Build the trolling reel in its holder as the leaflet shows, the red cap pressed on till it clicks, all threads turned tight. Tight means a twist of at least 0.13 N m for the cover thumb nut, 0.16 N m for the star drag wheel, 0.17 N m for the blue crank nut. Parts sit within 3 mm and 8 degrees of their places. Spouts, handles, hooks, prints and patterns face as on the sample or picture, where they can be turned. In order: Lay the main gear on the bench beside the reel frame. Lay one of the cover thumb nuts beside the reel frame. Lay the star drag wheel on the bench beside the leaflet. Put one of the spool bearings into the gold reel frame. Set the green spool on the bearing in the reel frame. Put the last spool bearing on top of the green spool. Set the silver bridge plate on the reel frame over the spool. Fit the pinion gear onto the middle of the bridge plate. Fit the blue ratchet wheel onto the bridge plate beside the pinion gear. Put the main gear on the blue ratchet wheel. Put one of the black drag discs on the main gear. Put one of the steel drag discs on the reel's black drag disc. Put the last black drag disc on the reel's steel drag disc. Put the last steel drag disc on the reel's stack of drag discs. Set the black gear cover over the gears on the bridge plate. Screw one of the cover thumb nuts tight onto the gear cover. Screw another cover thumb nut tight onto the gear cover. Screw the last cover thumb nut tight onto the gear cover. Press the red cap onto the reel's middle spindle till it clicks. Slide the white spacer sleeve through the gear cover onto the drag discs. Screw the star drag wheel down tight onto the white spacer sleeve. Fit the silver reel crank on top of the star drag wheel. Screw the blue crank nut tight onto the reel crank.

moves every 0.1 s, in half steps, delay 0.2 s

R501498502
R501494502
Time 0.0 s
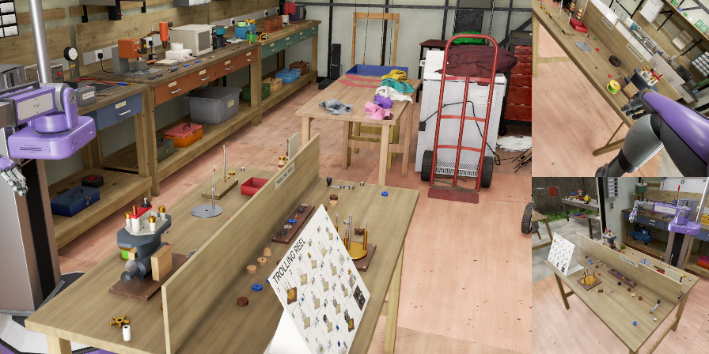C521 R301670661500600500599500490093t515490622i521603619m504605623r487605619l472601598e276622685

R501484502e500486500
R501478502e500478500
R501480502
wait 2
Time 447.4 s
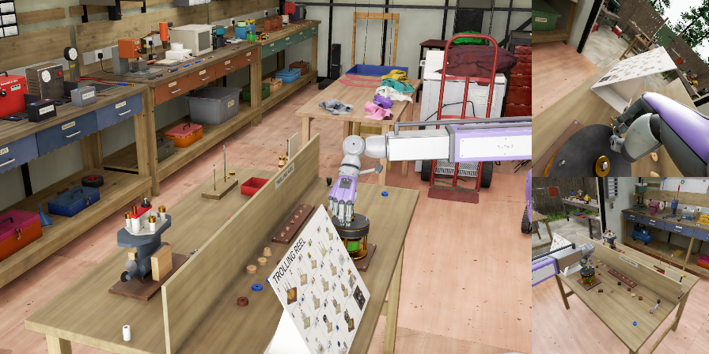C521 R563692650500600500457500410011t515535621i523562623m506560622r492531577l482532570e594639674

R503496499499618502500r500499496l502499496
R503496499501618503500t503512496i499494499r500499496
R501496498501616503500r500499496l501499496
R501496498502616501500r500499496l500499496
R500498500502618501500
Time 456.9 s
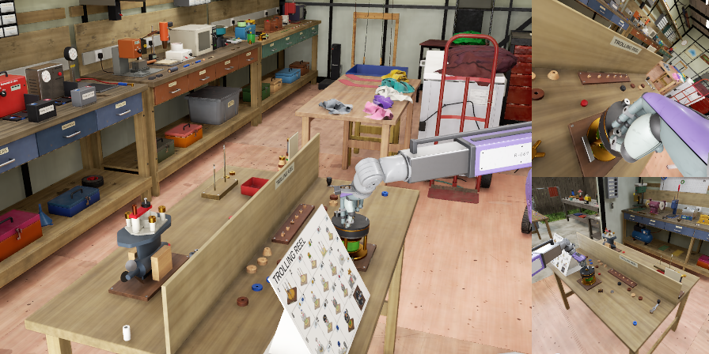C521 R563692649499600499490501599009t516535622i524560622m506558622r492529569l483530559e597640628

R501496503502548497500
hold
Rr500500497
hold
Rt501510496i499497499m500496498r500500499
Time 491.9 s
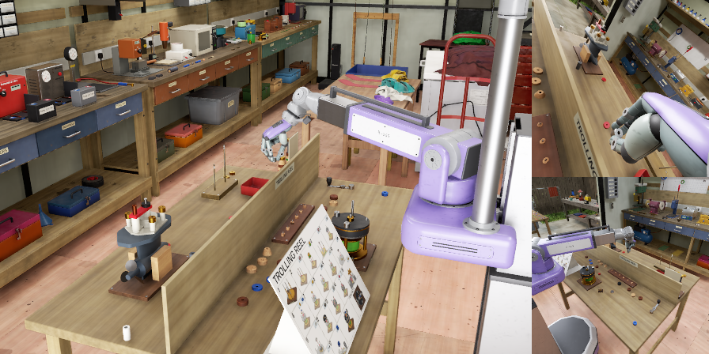C521 R510666728500600499402500481008t515534622i524556622m505558622r492529564l483531556e552618718

R542496527501520498500t501516494i499492498m500492496
Rt501515494
Rt501516494m500491496
Rt501515494i498493498m500492496
Rt501511496i498496499m500494497
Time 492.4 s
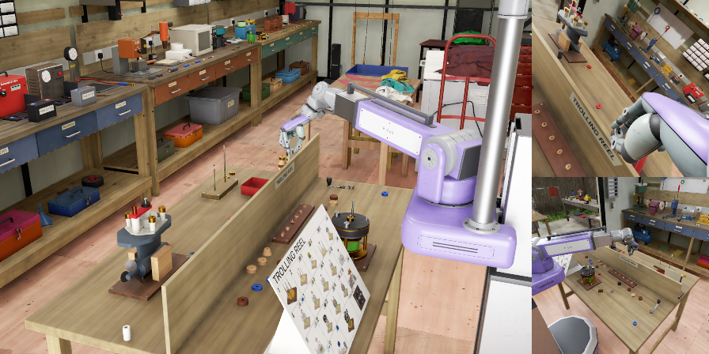C521 R523663738500600499400500502008t515535621i524556622m505558623r492529564l483531556e565616721

Rt500510497
Rm500495498
R501500498m500494498
Rt501513496
hold
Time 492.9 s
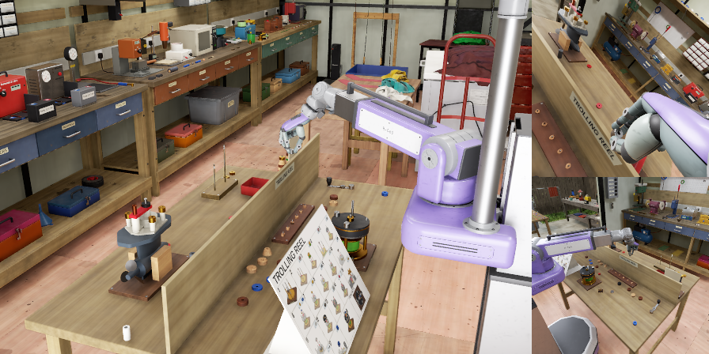C521 R523663738500600499400500502008t515534622i524557622m505558622r492529564l483531556e565616721

hold
Rt501511496 B499502500
B496507500
R499498497 B491514500
Rt501510496 B486522500
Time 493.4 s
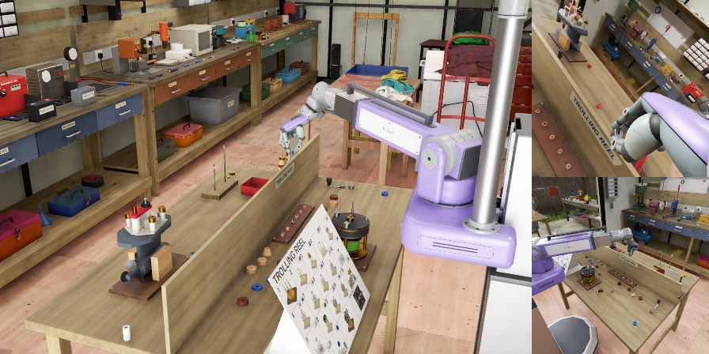C521 R523664738500600499400500502008t514534622i523557622m505559623r492529564l483531556e565616720

B481530500
B477537500
Rt501511496 B473542500
B470547500
B467551500
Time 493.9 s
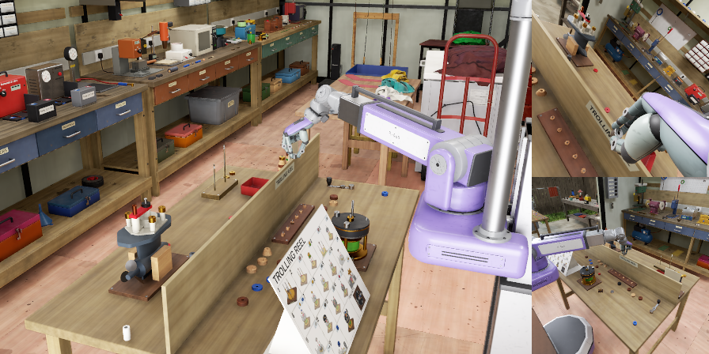C521 R526664723500600499400500501009t514534621i523557622m505558623r492529564l483531556e568616706

B465555500
B463558500
B463559500
B463559500
B464557500
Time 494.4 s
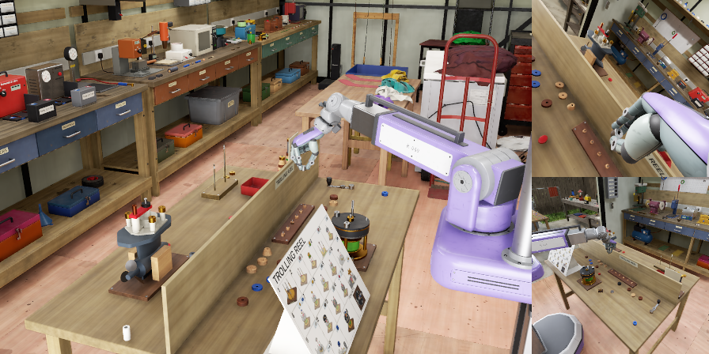C521 R532664692500600499400500501009t514534621i523557622m505558623r492529564l483531556e574616675

B465555500
B467552500
B470548500
B473543500
B476537500
